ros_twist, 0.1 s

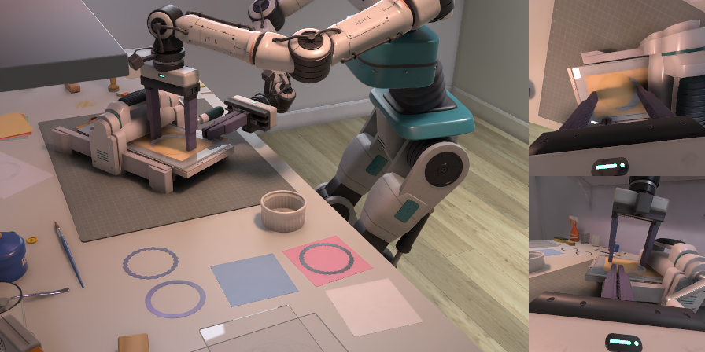R 513 202 76, 75 66 -4, 66 -75 0, 4. L 595 233 80, 0 1 -100, 72 -70 -1, 92. Camera 608 1584 698, -14 -87 -47, -99 15 1

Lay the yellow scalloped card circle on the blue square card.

right_twist: {linear: {x: 0.000, y: 0.000, z: 0.000}, angular: {x: 0.00, y: 0.00, z: 0.00}}
right_gripper: {position: 0.007}
left_twist: {linear: {x: -0.004, y: -0.003, z: -0.019}, angular: {x: -0.02, y: 0.01, z: -0.03}}
left_gripper: {position: 0.092}
